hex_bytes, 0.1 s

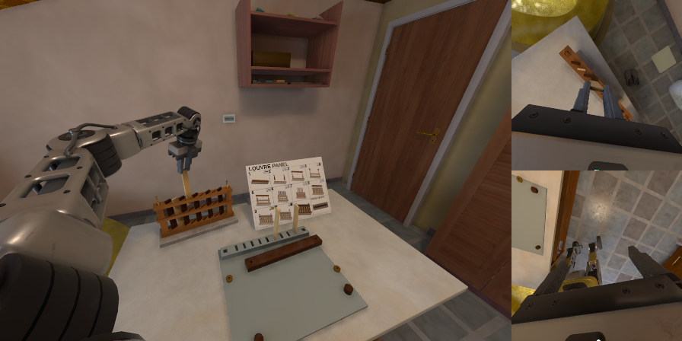R 347 172 -13, 0 100 0, 78 0 -63, 110. L -282 276 609, -31 94 16, 47 0 88, 24. Base. Head 39 25. Camera 584, 0 42 91, 100 0 0

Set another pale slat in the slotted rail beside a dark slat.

8008008008008008000007E080085E800800800D92800800800800800
